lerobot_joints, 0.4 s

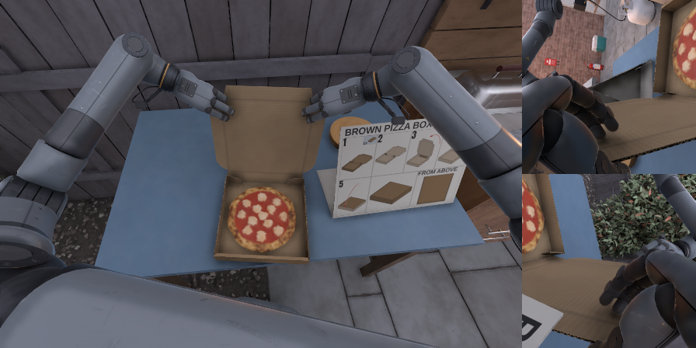R joints 49 44 -38 91 104 -65 -97, 626 -41 1072, 46 40 -79, -56 83 9, 42, tips 16 14 124, 26 71 125, 6 72 125, -13 40 66. L joints 24 51 -8 98 104 -79 -103, 589 227 1069, 52 -35 -78, 44 89 -11, 36, tips 16 -20 124, 26 -71 125, 6 -73 125, -13 -40 67. Torso joints 761. Base. Head 12 56. Camera 120 14 1503, 55 11 -83, 20 -98 0
{"right_j1.pos": 49.2, "right_j2.pos": 43.9, "right_j3.pos": -38.0, "right_j4.pos": 90.9, "right_j5.pos": 103.7, "right_j6.pos": -64.9, "right_j7.pos": -96.7, "right_grip.pos": 43, "right_thumb_x.pos": 15.5, "right_thumb_y.pos": 13.6, "right_thumb_z.pos": 124.2, "right_index_x.pos": 25.7, "right_index_y.pos": 71.4, "right_index_z.pos": 124.8, "right_middle_x.pos": 5.6, "right_middle_y.pos": 72.2, "right_middle_z.pos": 125.0, "right_ring_x.pos": -13.1, "right_ring_y.pos": 40.4, "right_ring_z.pos": 66.4, "left_j1.pos": 24.0, "left_j2.pos": 51.2, "left_j3.pos": -7.9, "left_j4.pos": 98.4, "left_j5.pos": 103.7, "left_j6.pos": -79.2, "left_j7.pos": -102.8, "left_grip.pos": 38, "left_thumb_x.pos": 16.2, "left_thumb_y.pos": -19.6, "left_thumb_z.pos": 123.9, "left_index_x.pos": 25.8, "left_index_y.pos": -71.5, "left_index_z.pos": 124.5, "left_middle_x.pos": 5.6, "left_middle_y.pos": -72.9, "left_middle_z.pos": 125.0, "left_ring_x.pos": -13.1, "left_ring_y.pos": -40.2, "left_ring_z.pos": 66.7, "t1.pos": 761.0, "forward.pos": 0.0, "left.pos": 0.0, "turn_left.pos": 0.0, "pan.pos": 11.6, "tilt.pos": 56.1}

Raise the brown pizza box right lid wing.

{"right_j1.pos": 47.3, "right_j2.pos": 47.2, "right_j3.pos": -40.7, "right_j4.pos": 99.7, "right_j5.pos": 94.6, "right_j6.pos": -56.8, "right_j7.pos": -82.9, "right_grip.pos": 26, "right_thumb_x.pos": 17.1, "right_thumb_y.pos": 30.8, "right_thumb_z.pos": 121.4, "right_index_x.pos": 25.7, "right_index_y.pos": 66.2, "right_index_z.pos": 123.8, "right_middle_x.pos": 5.6, "right_middle_y.pos": 66.0, "right_middle_z.pos": 122.9, "right_ring_x.pos": -13.1, "right_ring_y.pos": 40.4, "right_ring_z.pos": 63.4, "left_j1.pos": 18.5, "left_j2.pos": 54.6, "left_j3.pos": -8.7, "left_j4.pos": 109.1, "left_j5.pos": 95.3, "left_j6.pos": -68.1, "left_j7.pos": -89.1, "left_grip.pos": 25, "left_thumb_x.pos": 17.2, "left_thumb_y.pos": -25.4, "left_thumb_z.pos": 123.0, "left_index_x.pos": 25.8, "left_index_y.pos": -69.5, "left_index_z.pos": 124.5, "left_middle_x.pos": 5.6, "left_middle_y.pos": -70.7, "left_middle_z.pos": 124.4, "left_ring_x.pos": -13.1, "left_ring_y.pos": -40.2, "left_ring_z.pos": 66.1, "t1.pos": 761.3, "forward.pos": 0.0, "left.pos": 0.0, "turn_left.pos": 0.0, "pan.pos": 11.6, "tilt.pos": 56.1}
